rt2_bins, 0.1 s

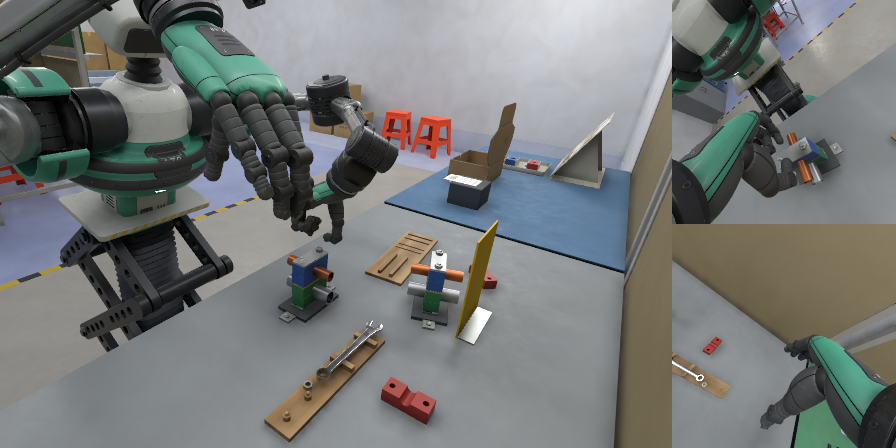R 631 -228 360, 0 0 -100, 100 0 0, 96, tips 15 -12 123, 21 106 124, 4 106 125, -13 107 122, -28 104 102. L 496 56 145, 0 0 -100, 100 2 0, 13, tips 17 -27 107, 17 -67 108, 6 -44 74, -10 -40 66, -21 -39 60. Base. Camera 889 -473 483, -51 76 -42, 81 58 6

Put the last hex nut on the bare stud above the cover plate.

0 128 128 128 128 128 128 0 128 128 128 128 128 128 128 128 128 128 128 128 128 128 128 133 121 125 128 129 163 220 128 128 128 128 128 128 128 128 128 128 128 128 128 128 128 128 128 128
